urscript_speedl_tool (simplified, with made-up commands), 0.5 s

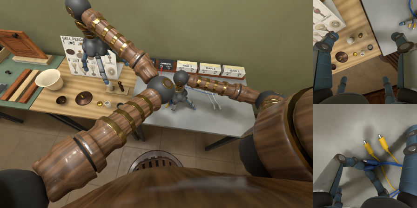R 135 798 430, 2 100 -1, 32 0 95, 11, tips 0 -15 161, 142 0 161, 0 15 161, -137 0 164. L -277 511 515, 0 100 0, 98 0 18, 195, tips 0 110 179, 110 0 179, 0 -110 179, -110 0 179. Base. Camera 798, 0 88 47, 100 0 0

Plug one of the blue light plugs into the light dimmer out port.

right: speedl(in_tool([0.000, 0.000, 0.000, 0.00, 0.00, 0.00]), a=5)
right: rq_move(255)
right: set_thumb([0.000, 0.005, 0.000])
right: set_index([-0.007, 0.000, 0.005])
right: set_middle([0.001, -0.007, -0.003])
right: set_ring([0.022, 0.000, 0.013])
left: speedl(in_tool([0.000, 0.000, 0.000, 0.00, 0.00, 0.00]), a=5)
left: rq_move(0)
left: set_thumb([0.000, 0.000, 0.000])
left: set_index([0.000, 0.000, 0.000])
left: set_middle([0.000, 0.000, 0.000])
left: set_ring([0.000, 0.000, 0.000])
set_base([0.000, 0.000, 0.000])
